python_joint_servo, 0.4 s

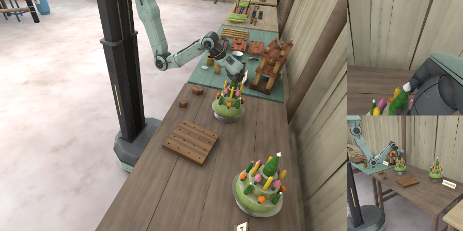R joints 9 14 117 12 -88 20, 646 -8 276, 14 35 -93, 95 -31 3, 13, tips 20 35 148, 20 79 150, 8 54 76, -14 52 68. Torso joints 715. Base. Camera 743 -1031 847, -31 68 -66, 90 43 2
arm.servo_j([0.161, 0.240, 2.043, 0.203, -1.544, 0.353])
arm.gripper.move(0.013)
arm.move_thumb(0.020, 0.035, 0.148)
arm.move_index(0.020, 0.079, 0.150)
arm.move_middle(0.008, 0.054, 0.076)
arm.move_ring(-0.014, 0.052, 0.068)
torso.move(0.715)
base.move(0.000, 0.000, 0.000)

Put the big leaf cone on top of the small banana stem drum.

arm.servo_j([0.161, 0.239, 2.043, 0.203, -1.541, 0.352])
arm.gripper.move(0.016)
arm.move_thumb(0.020, 0.031, 0.149)
arm.move_index(0.020, 0.082, 0.150)
base.move(0.000, 0.000, 0.001)
